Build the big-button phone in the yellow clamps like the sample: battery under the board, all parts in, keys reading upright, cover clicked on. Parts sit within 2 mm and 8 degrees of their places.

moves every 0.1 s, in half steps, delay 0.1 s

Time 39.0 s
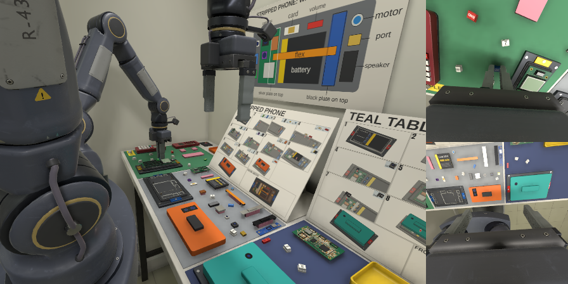C515 R503508353500600500549500413110e462448286 L443577477500600500568500427012e412456441

L499462492502502500500
L503444468502510500500
L507444437500520500500
L511462413500528500500
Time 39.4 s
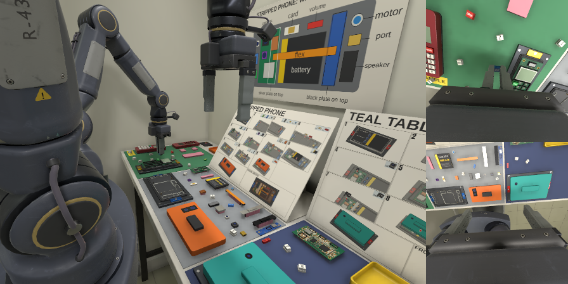C515 R503508353500600500549500413110e462448286 L443569473500600500565500424012e408453437

L512490405500530500500
L510510425500524500500
L505518457498514502500
L501512482
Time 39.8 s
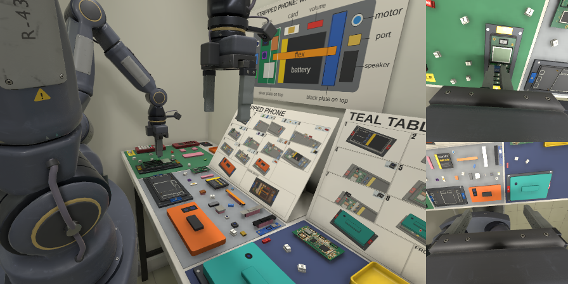C515 R503508353500600500549500413110e462448286 L446568456500600501550501413012e401449430

hold
hold
hold
L498506498
L500512498
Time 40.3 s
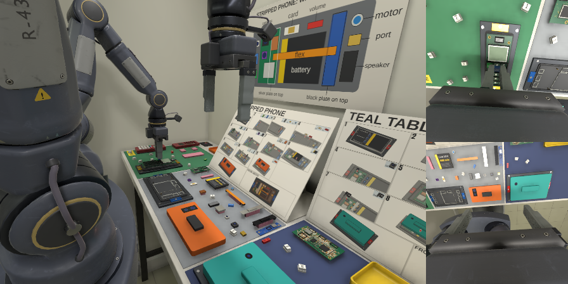C515 R503508353500600500549500413110e462448286 L446569455500600500549500413012e403449431

L500514498
L500510498
hold
hold
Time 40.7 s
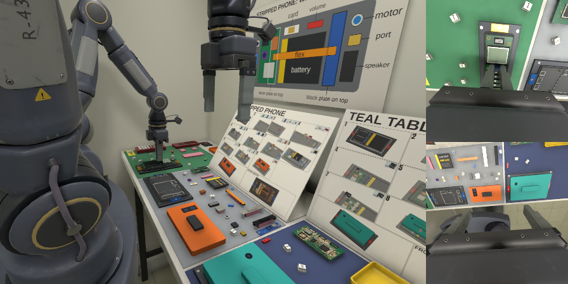C515 R503508353500600500549500413110e462448286 L446571455499600500549500413012e405450432

hold
L498500500500500498506
hold
hold
hold
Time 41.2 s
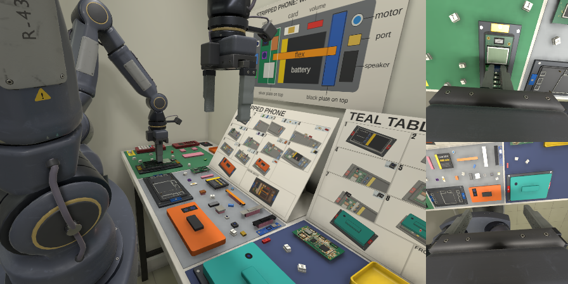C515 R503508353500600500549500413110e462448286 L446572455500600500549500413018e405450432

L498498498
hold
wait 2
L499488508502492500500
L502480520502480500500
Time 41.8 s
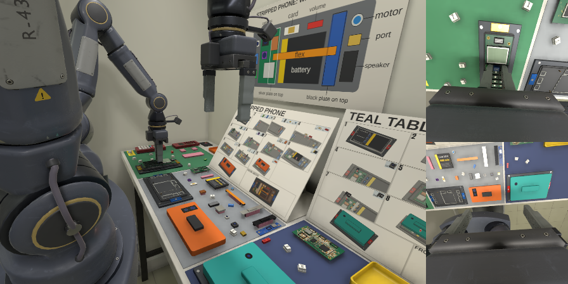C515 R503508353500600500549500413110e462448286 L446571456500600500550500413018e405450432

L504482550500454500500
L508492578500430500500
L510498599500412500500
L511500603500404500500
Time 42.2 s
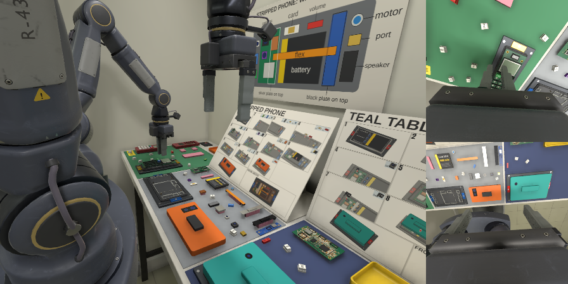C515 R503508353500600500549500413110e462448286 L447569467500600500577500436018e407451433

L511498607500400500500
L511498603500406500500e561530529
L510502601502408498500
L510506592502416500500
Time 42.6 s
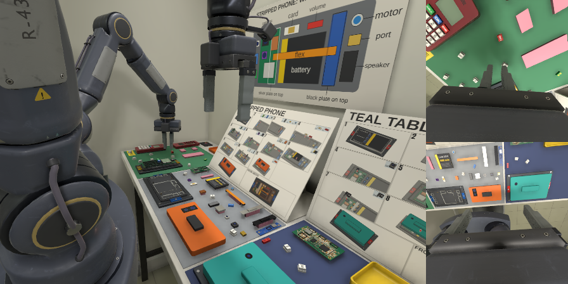C515 R503508353500600500549500413110e462448286 L450569491500600500600500508018e421458441

L505516562502442500500
L503522534502468500500
L501516512
hold
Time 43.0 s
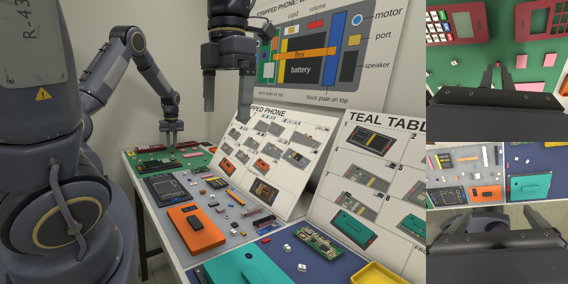C515 R503508353500600500549500413110e462448286 L451573500500600500593500536018e427463445

L500498498500500498500
hold
hold
hold
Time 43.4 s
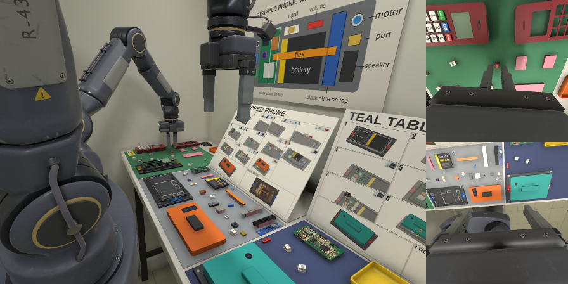C515 R503508353500600500549500413110e462448286 L451573500500600500593500536018e427463445

L500508498
L498516498
L498522498
L498518498
L500510498
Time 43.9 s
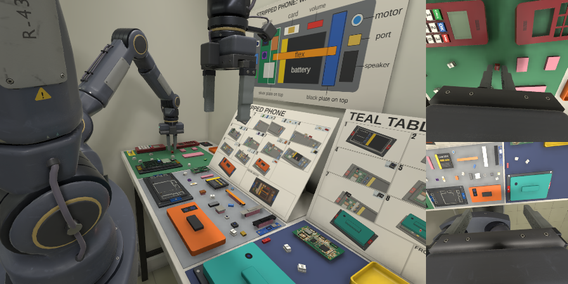C515 R503508353500600500549500413110e462448286 L451576500500600500593500536018e428465447

hold
hold
L498498498500500500490
hold
hold
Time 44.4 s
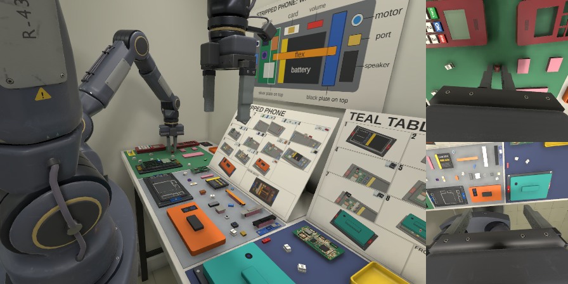C515 R503508353500600500549500413110e462448286 L451577500500600500593500536018e428465447

hold
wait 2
L500498500500500500497
hold
hold
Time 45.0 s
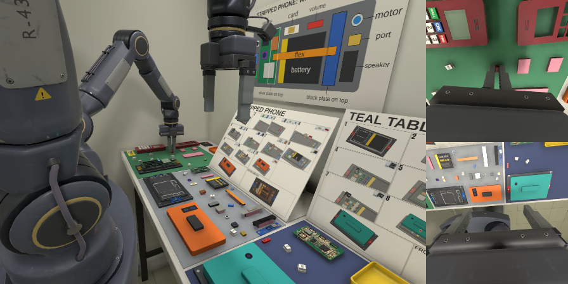C515 R503508353500600500549500413110e462448286 L451577500500600500593500536008e428465447

hold
L500478496502502500500
L499458492502510500500
L498444476500538500500
L495446458500570500500
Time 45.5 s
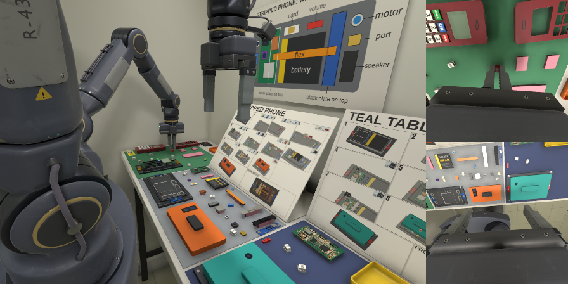C515 R503508353500600500549500413110e462448286 L451573500500600501594499534008e427463445

L494462446500592500500
L493482442500600502500
L495496440500606502500
L497498440500606500500
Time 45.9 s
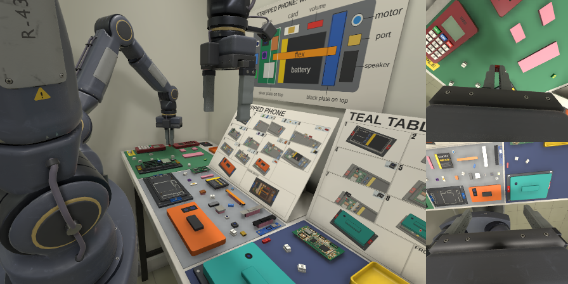C515 R503508353500600500549500413110e462448286 L450566490500600500597500477008e417456440

L495498438498604500500
L495498438500604500500
L493498438500606500500
L493498440500606500500
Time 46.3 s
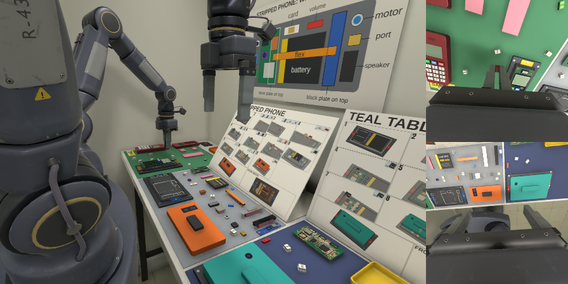C515 R503508353500600500549500413110e462448286 L449566478500600500555500417008e409453438

L495500442500604502500
L495500440500602502500
L495498438500604500500
L495498440498602500500
